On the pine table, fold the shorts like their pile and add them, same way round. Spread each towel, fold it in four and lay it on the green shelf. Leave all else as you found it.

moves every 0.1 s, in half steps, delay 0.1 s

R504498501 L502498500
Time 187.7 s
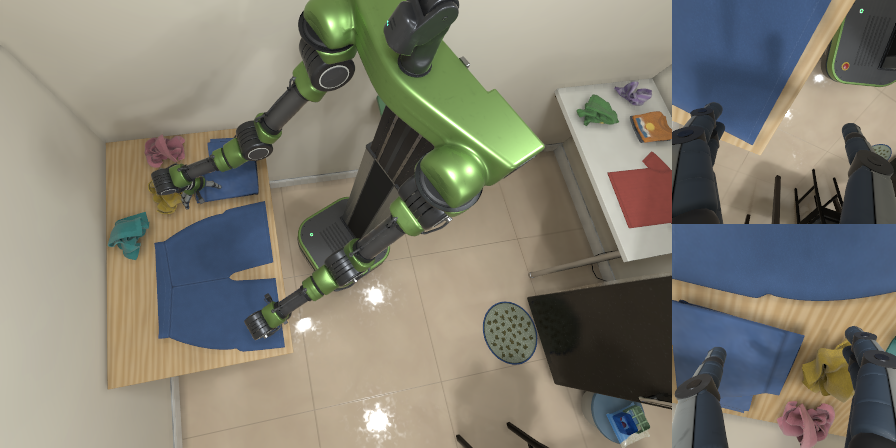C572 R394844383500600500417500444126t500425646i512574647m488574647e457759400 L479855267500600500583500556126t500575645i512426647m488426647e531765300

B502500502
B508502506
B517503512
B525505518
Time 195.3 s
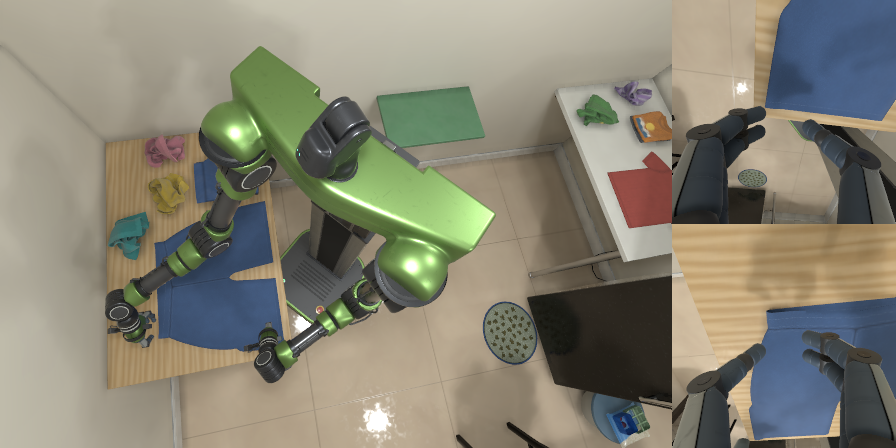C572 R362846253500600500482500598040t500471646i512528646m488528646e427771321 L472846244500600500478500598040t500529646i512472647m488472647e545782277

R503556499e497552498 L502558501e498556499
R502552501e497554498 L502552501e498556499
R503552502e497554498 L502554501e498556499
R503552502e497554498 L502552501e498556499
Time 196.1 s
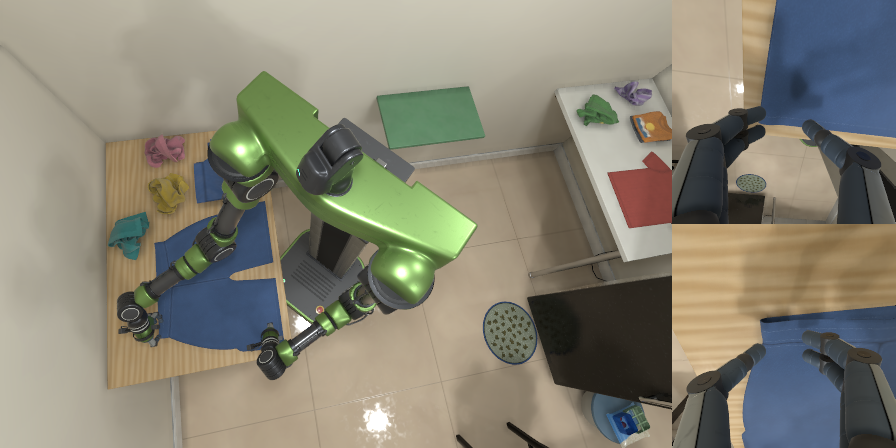C572 R362863253500600500482500598040t500471646i512528646m488528646e427789321 L471862244500600500478500598040t500529646i512472647m488472647e545800277

hold
hold
R505512496 L504512498500502500500
R507524492 L504524493499506502500
R511536490501500498500 L503536490499508502500
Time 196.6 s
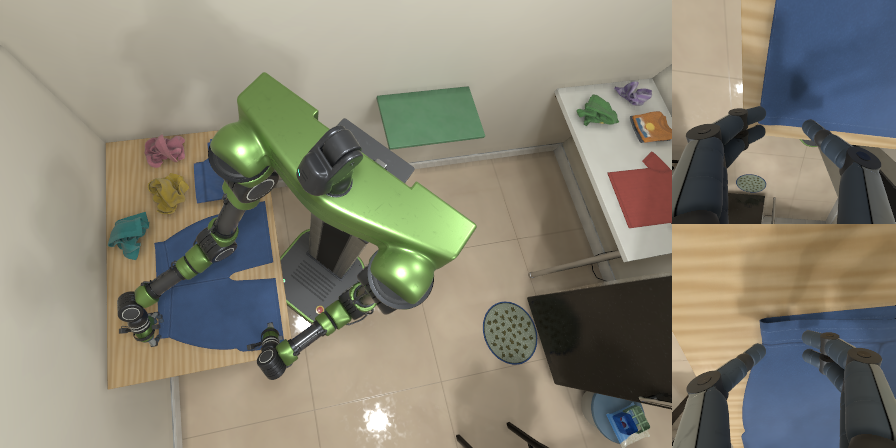C572 R362863253500600500482500598040t500471646i512528646m488528646e427790321 L471863244500600500478500598040t500529646i512472647m488472647e545801277

R511540490 L504542489499510502500
R509544493 L505546491500508500500
R507546497 L504546493500506500500
R503544499 L504544498500504500500
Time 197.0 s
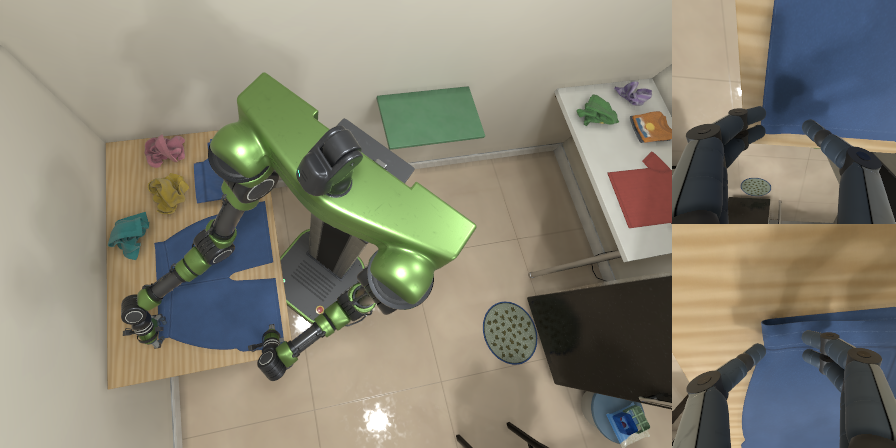C572 R364869251501600501482499598040t500471646i512528646m488528646e426788319 L472870242500600500483500599040t500529646i512472647m488472647e544800276

R503540499 L503540499
R502528501 L502528501
L502516501
hold
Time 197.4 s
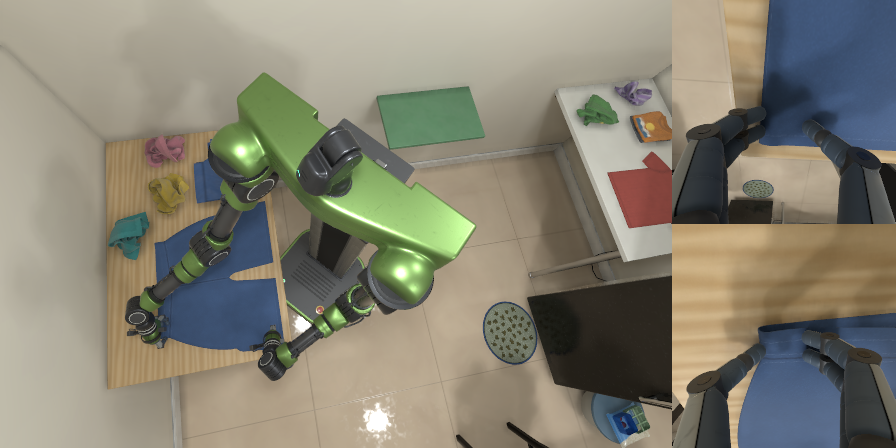C572 R363876251500600501482499598040t500471646i512528646m488528646e423786317 L472876242500600500485500599040t500529646i512472647m488472647e542800275

R503506502
hold
Ri500501501m500501501
hold
Rt500505500i500496501m500496501 Lt500495500i500505500m500505500
R502506504 L501506503
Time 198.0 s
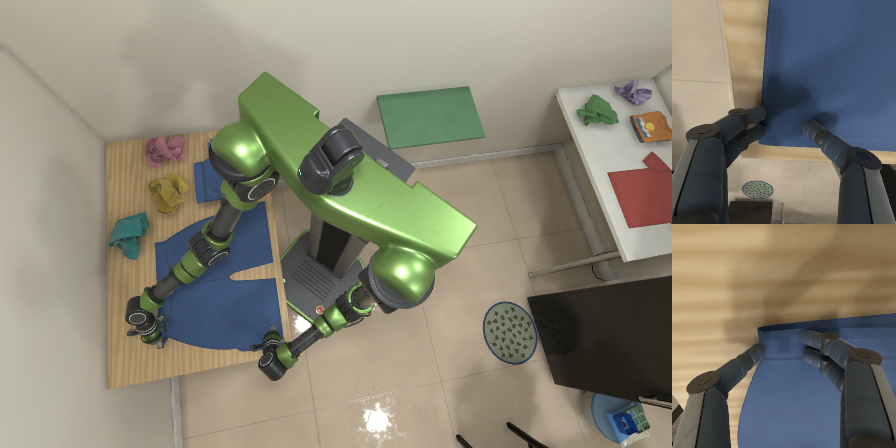C572 R364876251500600501482499598040t500471646i512528646m488528646e423786317 L472876242500600501485499599040t500529645i512472646m488472646e542800274

Rt500505500m500495500
R501506505t500505500i500495500m500495500 L501506503t500501500i500505500m500505500
Rt500505500i500495500m500495500 L501506503i500505500
R502506504t500505500i500495500m500495500 Lm500504500
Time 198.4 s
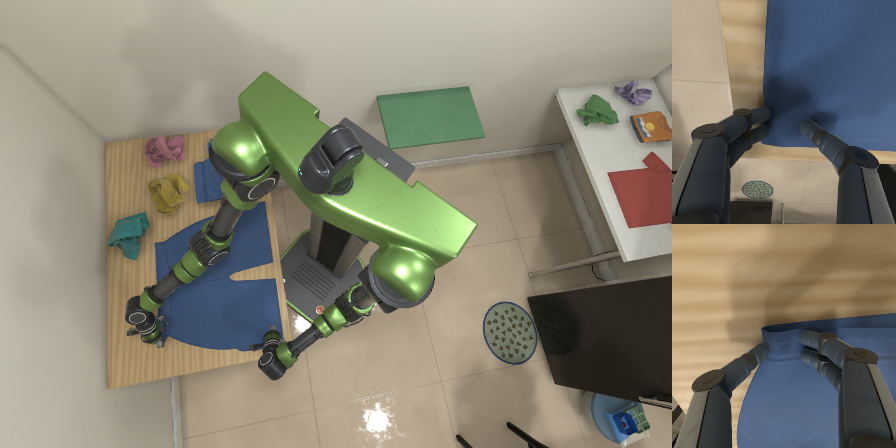C572 R363876251500600501482499598033t500475646i512526647m488525647e423786317 L472876242500600501485499599033t500526645i512476646m488476646e542800274

R504506505t500506500i500495500m500495500 L501504505i500505500m500504500
R503506507t500506500i500495500m500495500 L500504507m500504500
Rt500506500i500495500m500495500 Li500504500m500504500
R503506507t500506500i500495500m500495500 L500504507i500505500m500504500
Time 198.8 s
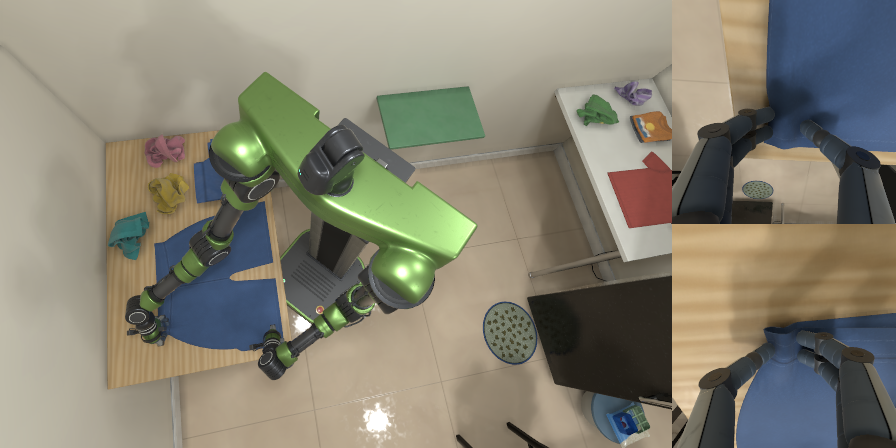C572 R363876252500600501482499598022t500482646i512522647m488522647e423787317 L472876242500600500485500599028t500527645i512482646m488481646e542800275

R503506507t500506500i500495500m500495500 Lm500504500
Rt500506499i500495500m500495500 L503504507i500505500m500504500
R501506505t500506499i500495500m500495500 L503504507i500505500m500504500
R501506505498500499500t500506499i500495500m500495500 L502504508i500505500m500504500
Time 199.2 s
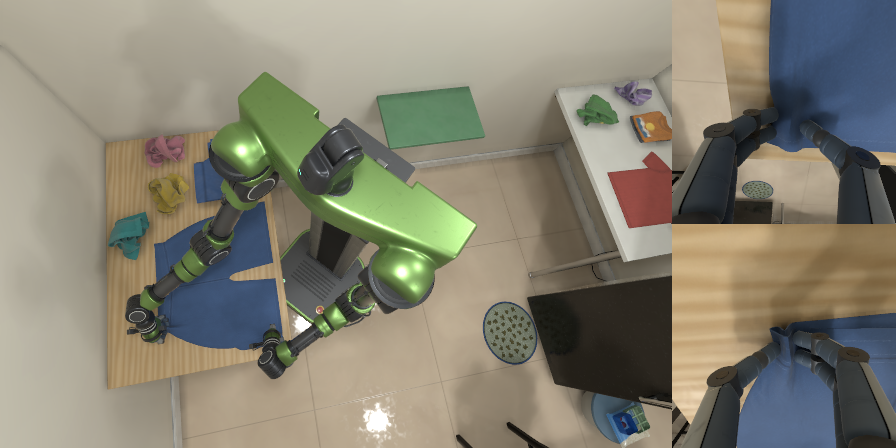C572 R363876253500600501482499598012t500488646i512518646m488518646e423787318 L472876243500600500485500599024t500527645i512486646m488486646e542800275

Rt500505500m500495500 Li500505500m500504500
R503504507t500505500i500495500m500495500 Li500505500m500504500
Rt500506500m500495500 L501504505i500505500m500504500
Rt500502499i500495500m500495500 Li500505500m500504500
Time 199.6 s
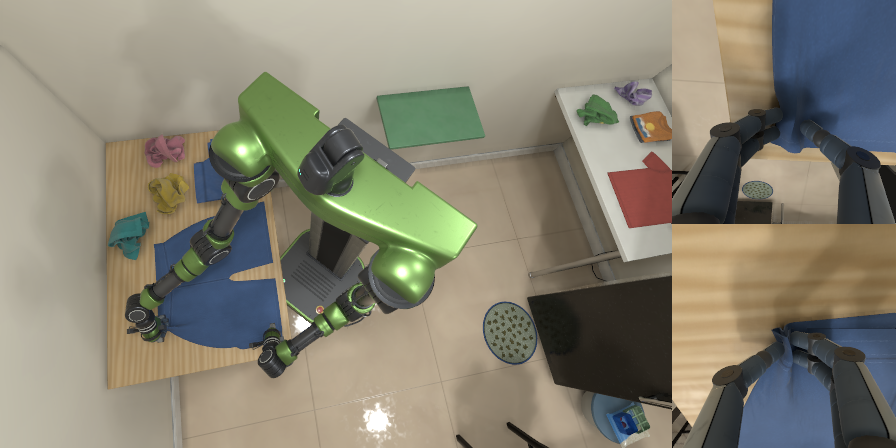C572 R363876253500600501482499598006t500492646i512515646m488515647e423787318 L471876244500600500485500599020t500527645i512490647m488489646e542800275

R502506504t500503499i500499500m500499500 Li500505500m500504500
Rt500515492i500489496m500489496 Li500505500m500504500
Rt500527484i500481491m500481491 Li500505500m500504500
Rt500533477i500474487m500474487 Lm500504500
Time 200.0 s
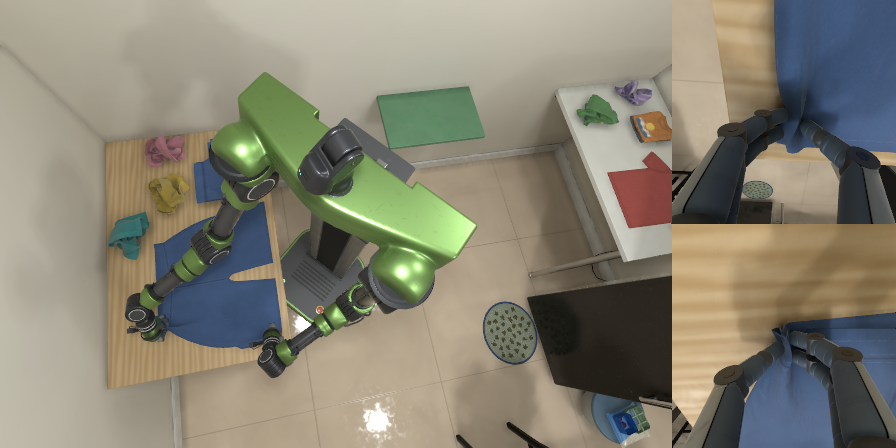C572 R363876253500600500482500598003t500493646i512514647m488513647e424787319 L471876244500600500485500599014t500527645i512496647m488494646e542800275

Rt500532478 Lm500504500
Lt500494499i500505498m500504498
Rt500531479 Lt500481494i500514492m500512493
Lt500471488i500521487m500519488
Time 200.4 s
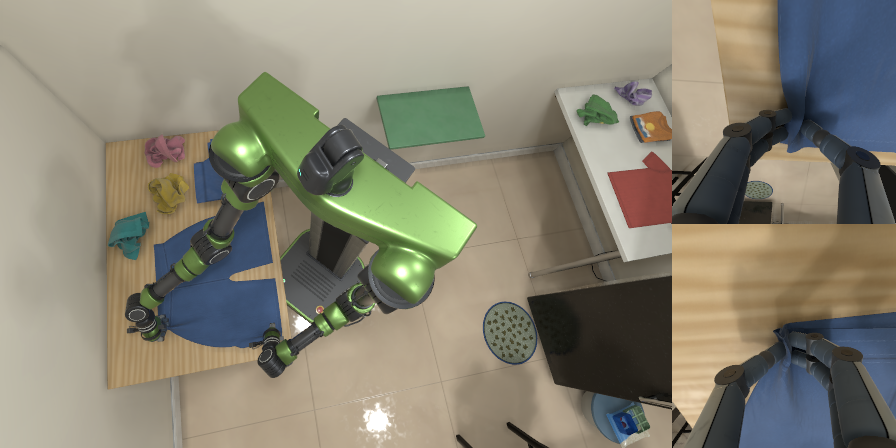C572 R363876253500600500482500598001t500495645i512513646m488513646e424787319 L471876244500600500485500599010t500527645i512500647m488498646e542800275

L503502502t500472487i500521487m500519489
Lt500475488
hold
Lm500517490
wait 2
R503500502 L503496502
R503494502 L503490502
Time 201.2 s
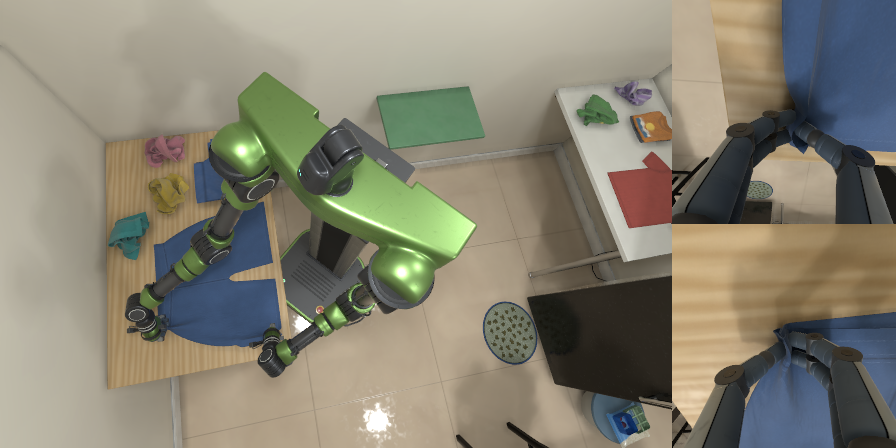C572 R363876253500600500482500598001t500495645i512513646m488513646e424787319 L471876244500600500485500599000t500519643i512504644m488504643e543800275

R502488504 L502484504
R502484504 L502480504
R501482505 L502478504
R500480504 L501476505
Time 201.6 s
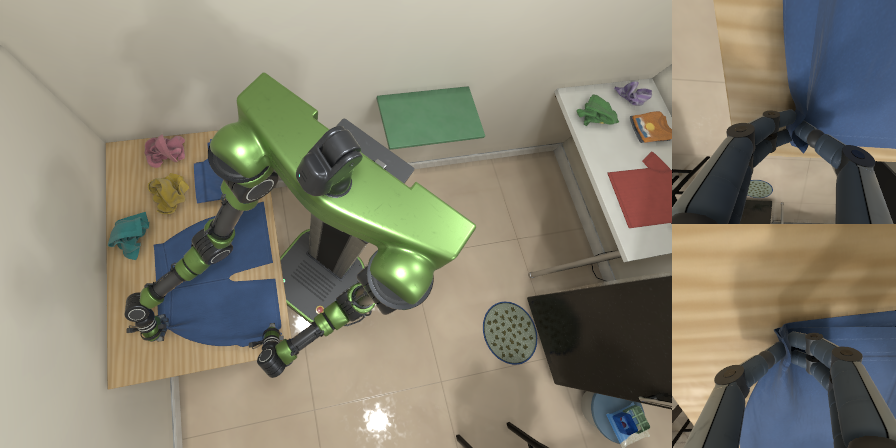C572 R363875254501600500482500598000t500495645i512512646m488513646e425788319 L471874244500600500485500599000t500519643i512505644m488504643e543801276

R500482504 L501474505
R501482503 L501474505
R502482504 L500474504500498500500
R501482505 L499476506
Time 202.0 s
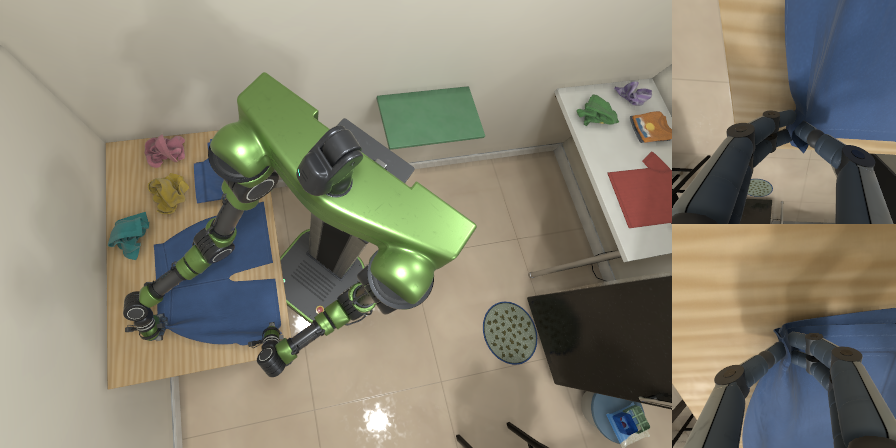C572 R363872254501600500482500598000t500495645i512512646m488513646e426789320 L471871245500600500485500599000t500519643i512505644m488504643e544801277

R501484505 L499476506
R500484504 L500476507
R501486503 L500476507
R501486503 L500476507
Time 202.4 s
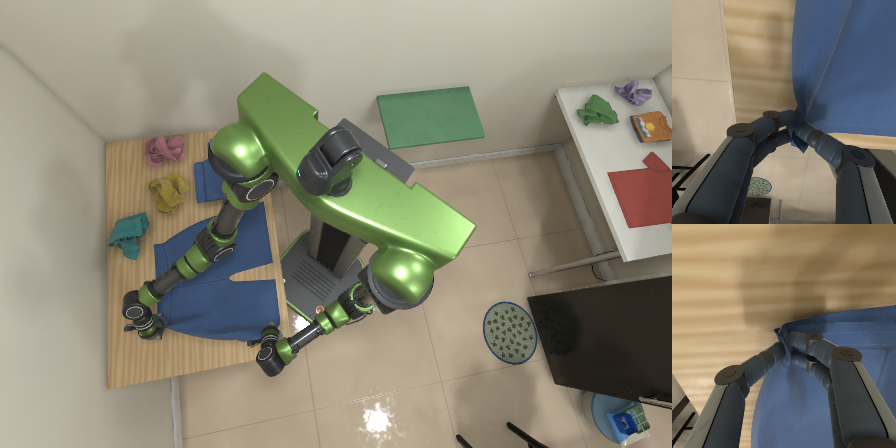C572 R363870255501600500482500598000t500495645i512512646m488513646e427790321 L471866246500600500484500599000t500519643i512505644m488504643e545801277

R501488503 L499478509
R500488504 L500480507
L501488505500498500500
L501492503
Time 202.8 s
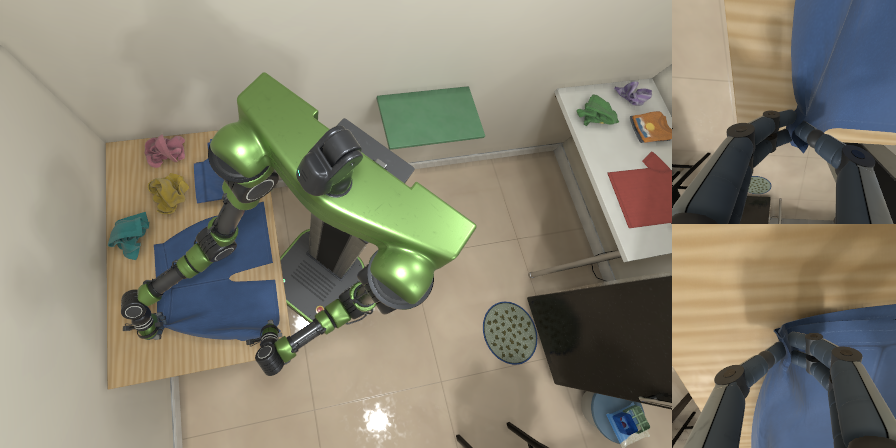C572 R363868255501600500482500598000t500495645i512512646m488513646e427790322 L471863247500600500484500599000t500519643i512505644m488504643e545801277

hold
hold
hold
L502500501
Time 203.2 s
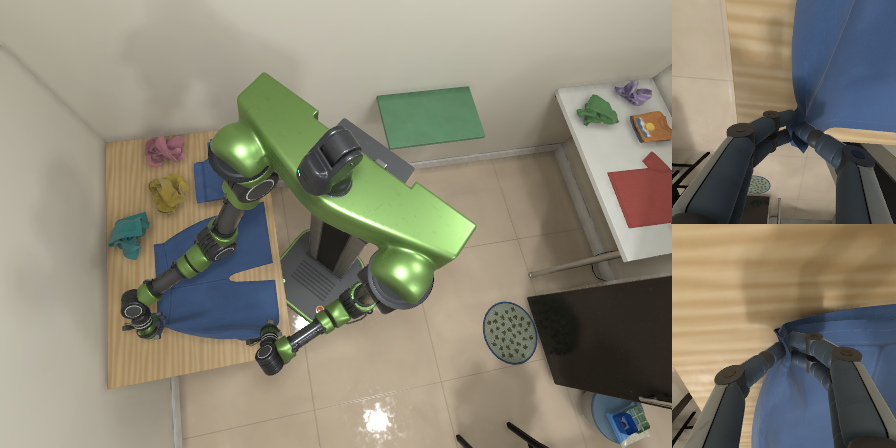C572 R363868256501600500482500598000t500495645i512512646m488513646e427790322 L470862247500600500483500599000t500519643i512505644m488504643e545801278

hold
R503496502497500501500 L501490505497500501500
R501494505494500499500 L500472516496500500500
R502492508491500499500 L498452527491500499500
R500490512488500497500 L496440535489500498500
R499488513487500499500 L494436541488498497500
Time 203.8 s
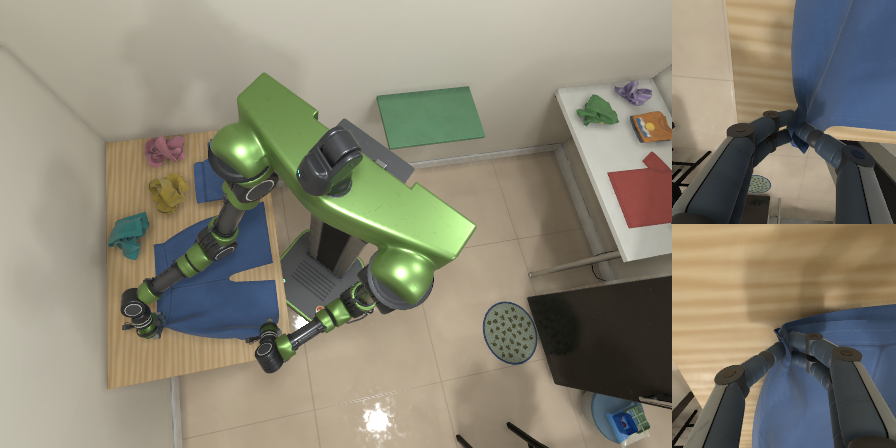C572 R363867256501600499482501598000t500495645i512512646m488513646e428791323 L470860248500600498483502598000t500519643i512505644m488504643e547801279

R499486513485500498500 L493436547485498498500
R498486515485500498500 L493438551485498498500
R500486516483500497500 L492442556483498501500
R499486518481500496500 L492448560482498503500
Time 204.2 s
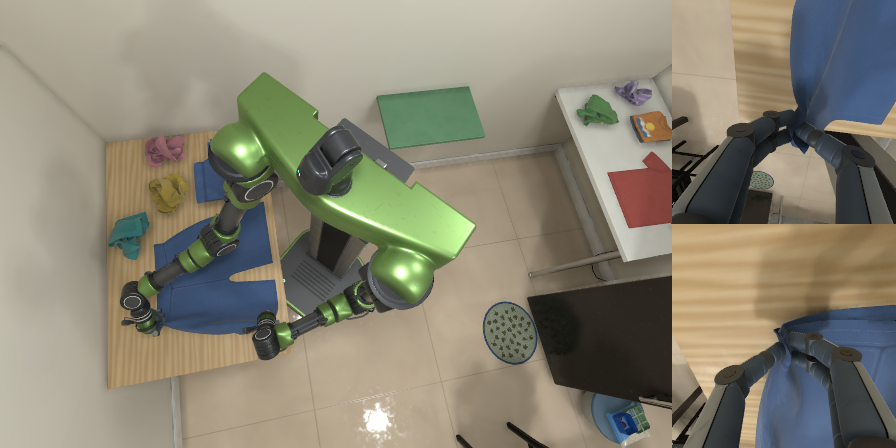C572 R362865258502600490482510598000t500495645i512512646m488513646e429792326 L469849256502599490482510598000t500519643i512505644m488504643e549801280

R499486518481500496500 L492452568479498508500i500519487
R498486520479500497500 L492456572478498510500
R499488521479500497500 L491458574477498512500
R498488522479500497500 L490462575478498513500t500475488
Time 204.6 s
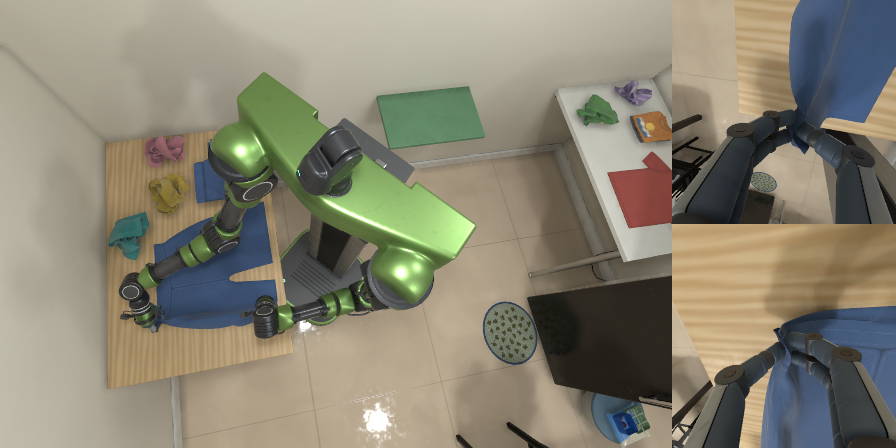C572 R362863260504598480482520596000t500495645i512512646m488513646e430793330 L467841265499598478480521596000t500519643i512505644m488504643e553801282

R497486521480500498500i500477489 L490468575478498513500
R498486520480500498500 L490474575479498511500
R498488520483500497500 L491478574482498510500m500517489
R500490516486500496500 L493484559486500508500
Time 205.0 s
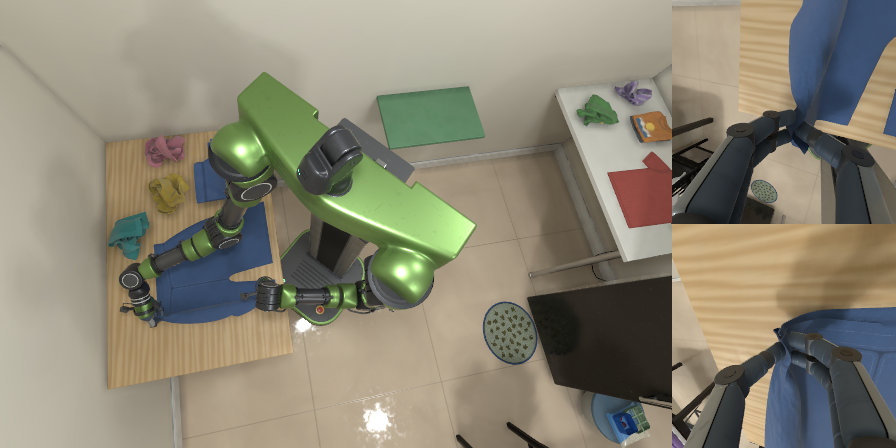C572 R361862263506595469482531593000t500495645i512512646m488513646e431794333 L465836277493594466478532592000t500518643i512504645m488504643e556801281

L496490537491500507500
R502496504496500500500
R502498501
hold
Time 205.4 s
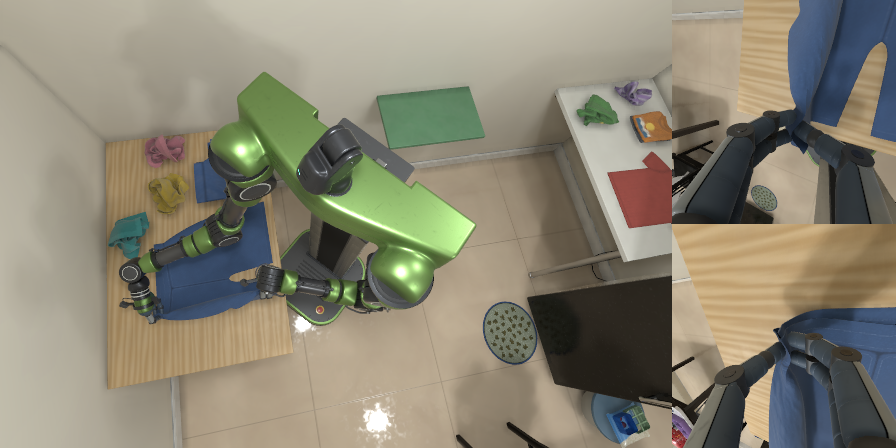C572 R361861265508593463483537591000t500495645i512512646m488513646e431794334 L463834284490591460476537590000t500518643i512504645m488504643e555801280

hold
hold
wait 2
R502496501496500500500 L501482503495500504500
R502496501492500498500 L499466506489502510500
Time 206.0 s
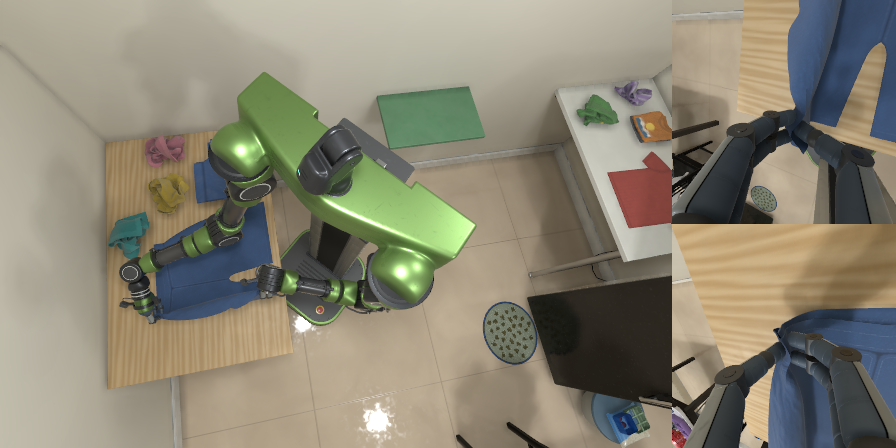C572 R361861265507593463483537591000t500495645i512512646m488513646e431794335 L463834284490591460476537590000t500518643i512504645m488504643e556801280

R502496501489500498500 L498450508486502515500
R502496501489500498500 L497448510486502515500
R503496502491500499500 L499462506489502510500
L500478504
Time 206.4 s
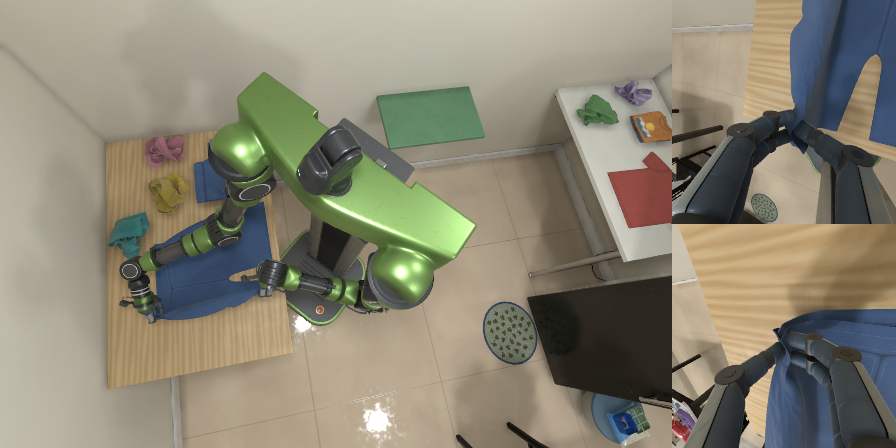C572 R361860265508591459483542589000t500495645i512512646m488512646e431794335 L463828285484588455474540588000t500518643i512504645m488504643e556801280

hold
L502496501499500502500
hold
hold
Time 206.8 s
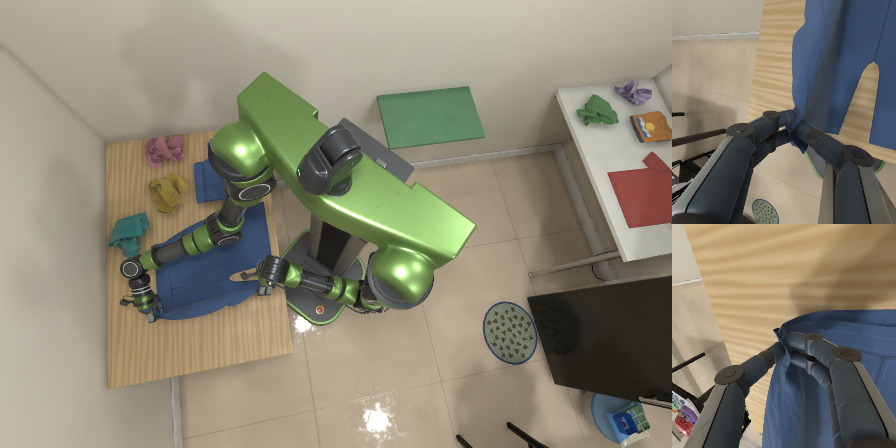C572 R361860265508590457483544588000t500495645i512512646m488512646e431795335 L462825285482586452474542587000t500518643i512504645m488504643e555801280

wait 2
B497498500
B491491501
B482480501
B472469501
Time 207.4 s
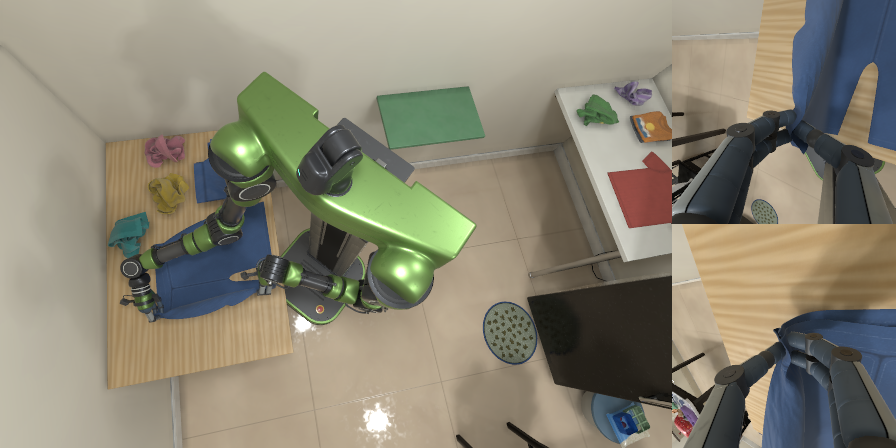C572 R361860266508590457483544588000t500495645i512512646m488512646e431795337 L462825286482586453474542587000t500518643i512504645m488504643e555801282

B464461501
B459456501
B457453501
B457453501
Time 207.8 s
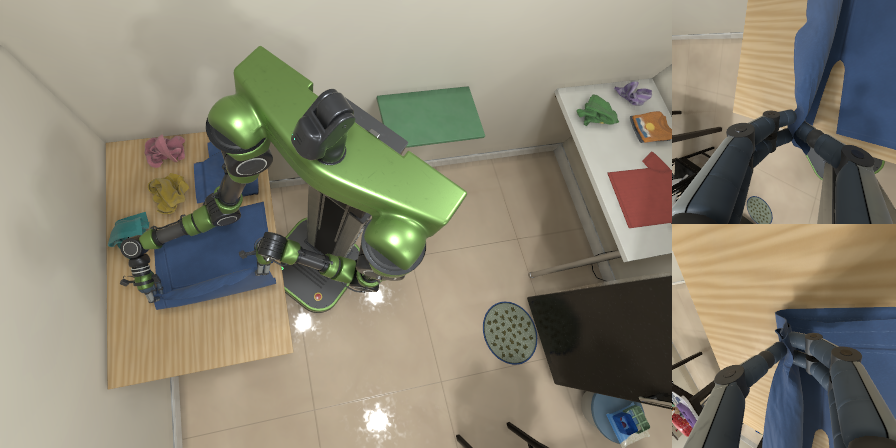C572 R358860287508590457483544588000t500495645i512512646m488512646e428795357 L459825307482586452473542587000t500518643i512504645m488504643e552801302

B460457501
B465463500
R503498495 B473470500
B482480500
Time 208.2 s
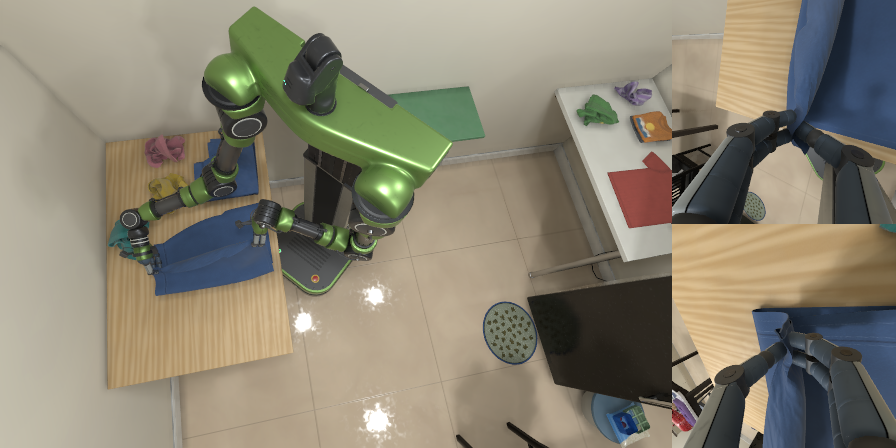C572 R353860311509590457483544588000t500495645i512512646m488512646e423794381 L454825332482586452473543586000t500518643i512504645m488504643e548801327

B491490501
hold
hold
hold
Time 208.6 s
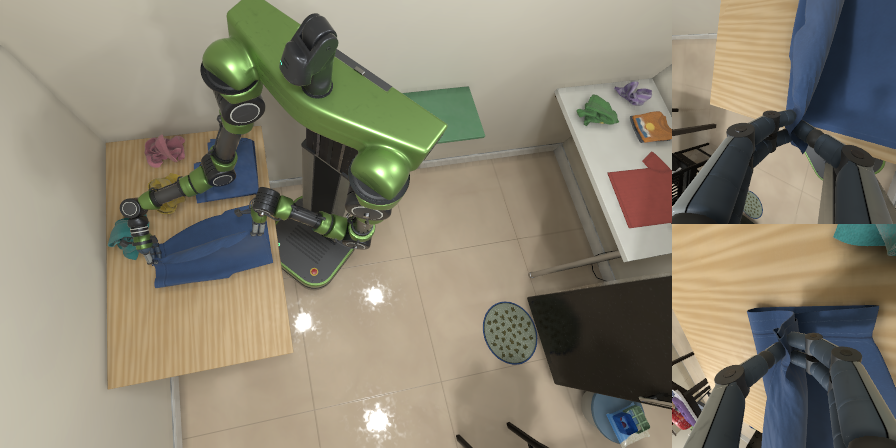C572 R352860318509590457483544588000t500495645i512512646m488512646e422795389 L453825339482586452473543586000t500518643i512504645m488504643e547801334

hold
hold
hold
hold
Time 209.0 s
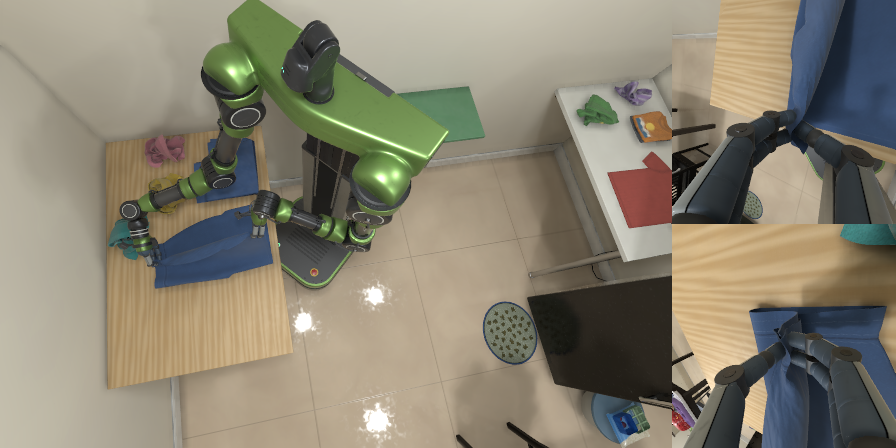C572 R352860317509590457483544588000t500495645i512512646m488512646e421795388 L453825338482586452473542587000t500518643i512504645m488504643e546801334

hold
hold
R503498499
hold
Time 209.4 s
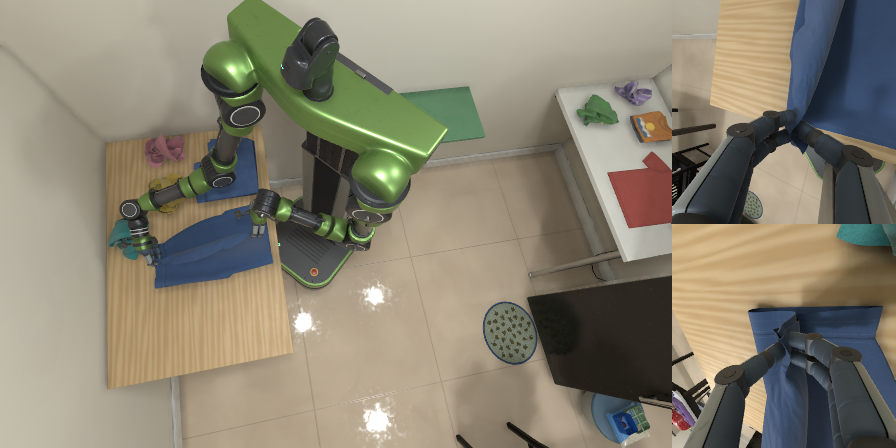C572 R352860318509590457483544588000t500495645i512512646m488512646e421794388 L453825339482586452473542586000t500518643i512504645m488504643e546801334

hold
hold
R502500504 L501506514497500501500
R501502505497500501500 L498516527496500502500
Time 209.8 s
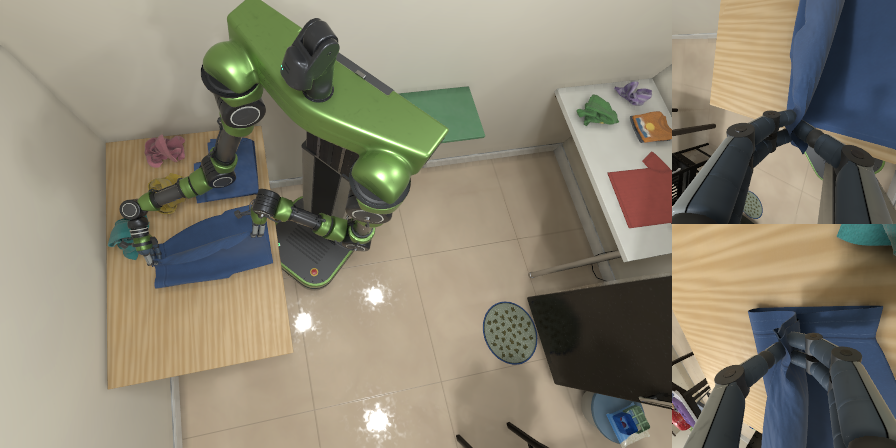C572 R352860318509590457483544588000t500495645i512512646m488512646e421795388 L453825339482586452473542586000t500518643i512504645m488504643e546801334

R499504509496500500500 L495524539493502503500
R498504511494502499500 L495528546492502505500
R497504512 L494532548492502505500
R498504511496502500500 L496536549491502504500
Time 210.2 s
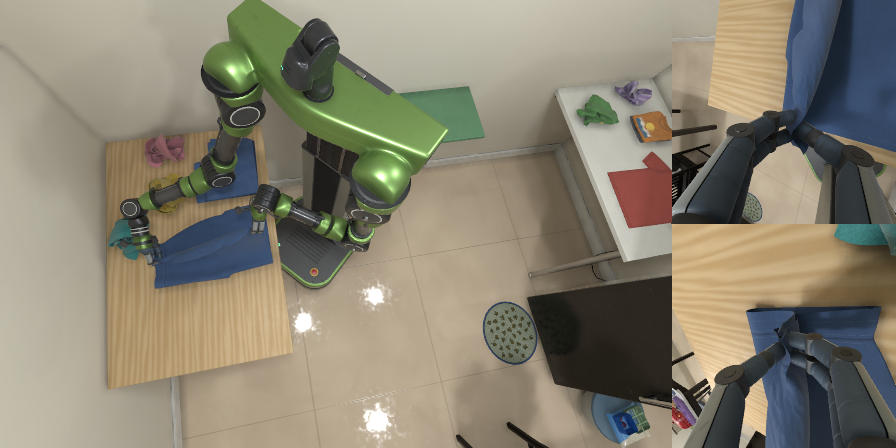C572 R352861319509589456483545587000t500495645i512512646m488512646e421794389 L452828343481584450473545585000t500518643i512504645m488504643e546801334

R498506511496500500500 L494538548491502504500
R498506511493500500500 L494540548491500504500
R497508512493502500500 L494542548491500504500
R499510513493502500500 L495546546491500504500
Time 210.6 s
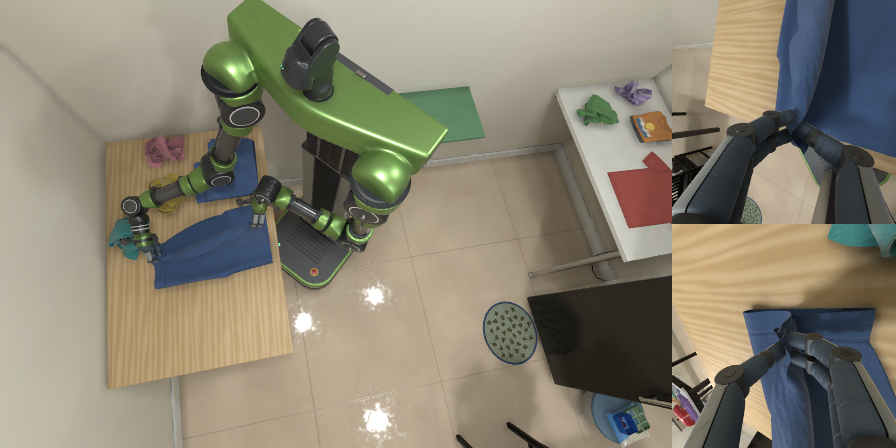C572 R351862320509588453483548586000t500495645i512512646m488512646e420794389 L450834351479581445473549583000t500518643i512504645m488504643e544801334

R499510513494502499500 L495548546489500503500
R500510512494500499500 L496552545490500501500
R498510511492500498500 L497554543488500500500
R498512511491500499500 L498556541489498498500
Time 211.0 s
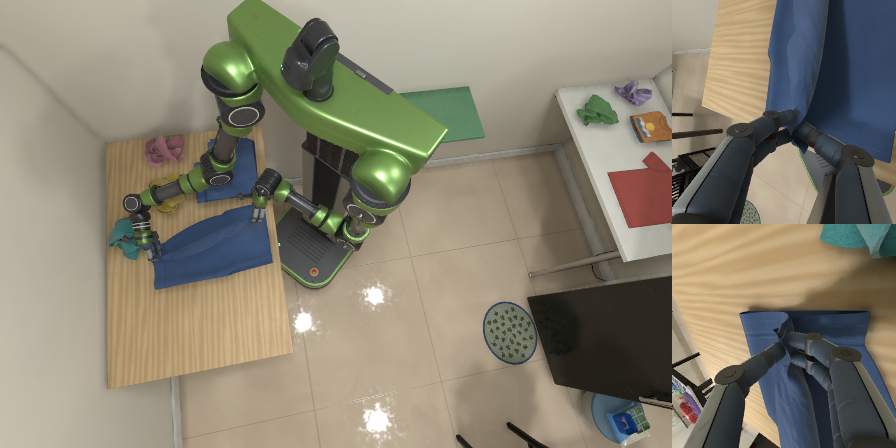C572 R350864322509586450485551585000t500495645i512512646m488512646e419794390 L449842358478577440472553580000t500518643i512504645m488504643e540801335

R498512511491500499500 L498558538489498498500
R498512511493500500500 L498558538489498498500
R498512511494500499500 L499558537489500498500
R500512512494500499500 L500556535488500500500
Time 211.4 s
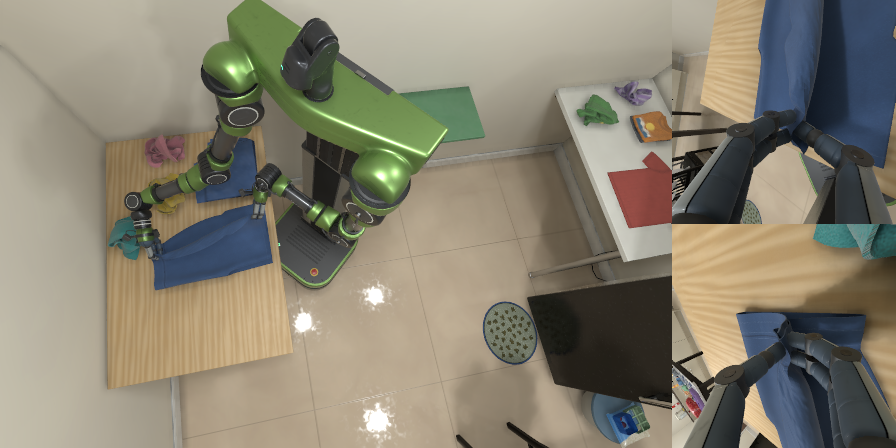C572 R350866324510583446485555582000t500495645i512512646m488512646e417793391 L448851364480574435471559576000t500518643i512504645m488504643e536801339

R501512510494500499500 L499556532491498499500
R501512510493500500500 L500554531491498499500
R500512507493500500500 L498552529491498499500
R500514507494500499500 L501550526491500499500
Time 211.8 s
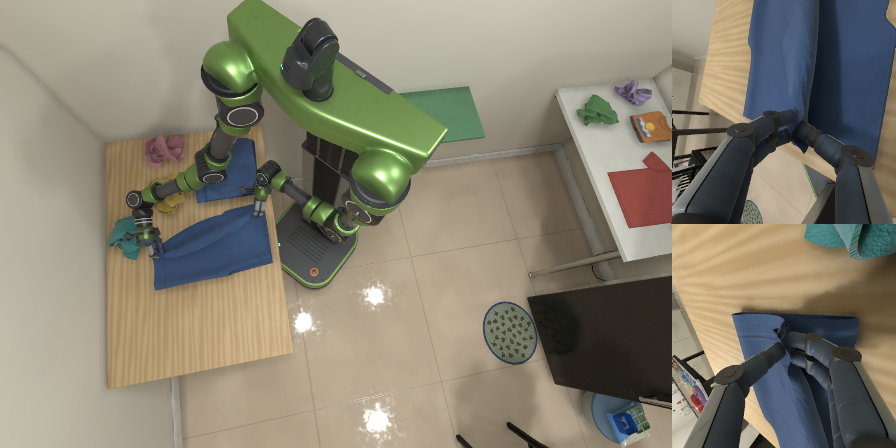C572 R349868325511582443485558580000t500495645i512512646m488512646e415792391 L448859369481570431471563572000t500518643i512504645m488504643e531800343

R500514507494500499500 L499548525491500499500
R500512507 L502544520
L502530515496500500500
hold
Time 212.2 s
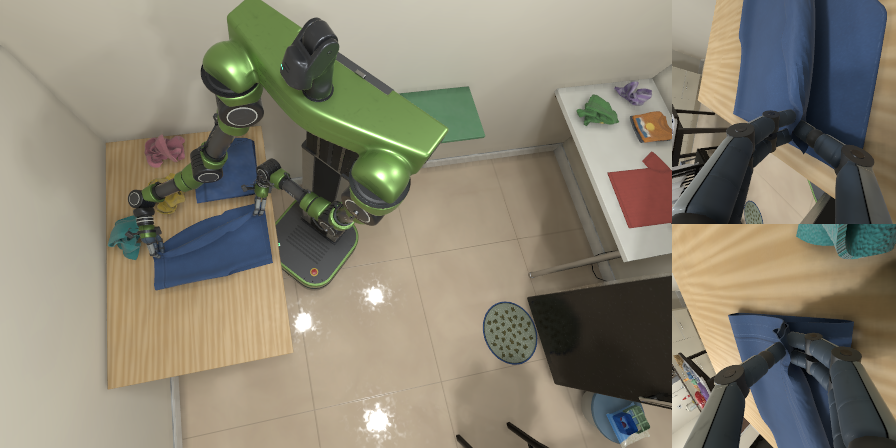C572 R349871327511579440486561578000t500495645i512511646m488512646e411791391 L447868373482566427471567568000t500518643i512504645m488504643e526799348

hold
hold
hold
Rt500531479m500476488 Li500519487
R502498501t500520487i500485493m500483493 L502500501t500482493i500509493m500507495
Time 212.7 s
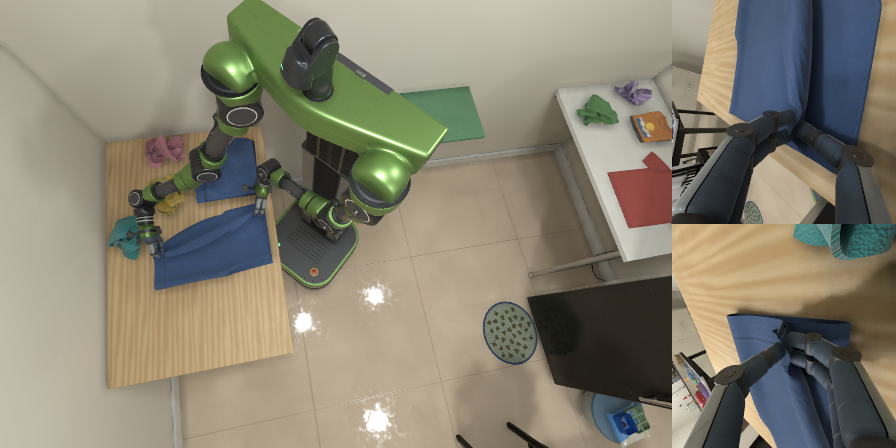C572 R349871327511579440485561578000t500495645i512511646m488512646e411790391 L447870374482565426471568567000t500518643i512504645m488504643e525798349

Rt500499496i500500498m500498498 Lt500495499i500489499m500488501
Rt500483500i500510501m500509501 Lt500505503i500475502m500476503
Rt500481501i500512502m500512501 Lt500509504i500474502m500474503
Rt500482501i500512502m500512501 Lt500510503
Rt500493500i500505500m500506500 Lt500505501i500492501m500492501
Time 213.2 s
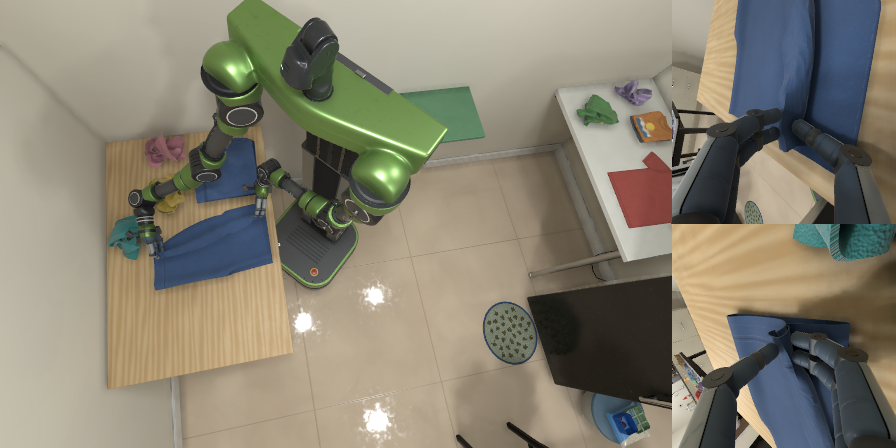C572 R349871327511579440485561578019t500482645i512518646m488518646e410790391 L447871374482565426471568567018t500520645i512485646m488485646e525798349

Rt500499500m500501500 Lt500501500i500498500
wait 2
Rt500501500
R503496502 L502498501
R503492502 L503496502
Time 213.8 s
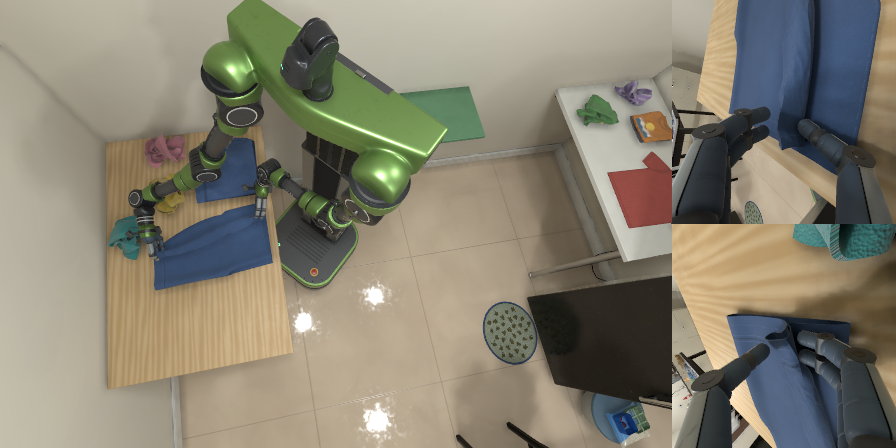C572 R349871327511579440486561578031t500476645i512523646m488523647e410790391 L447871374482565426471568568030t500524646i512477647m488477647e525798349

hold
R502492504 L502494504
R500482516 L500484516
R497470531 L496470533
